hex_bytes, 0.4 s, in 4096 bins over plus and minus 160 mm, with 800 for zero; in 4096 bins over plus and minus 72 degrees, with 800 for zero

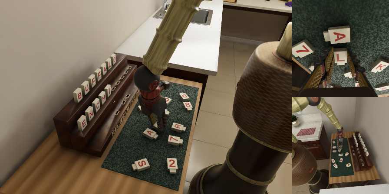R 79 613 644, 21 94 27, -79 0 62, 33. Camera 645, 3 60 80, 100 -5 0

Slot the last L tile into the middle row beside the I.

7C480D7487FF80E808CFD
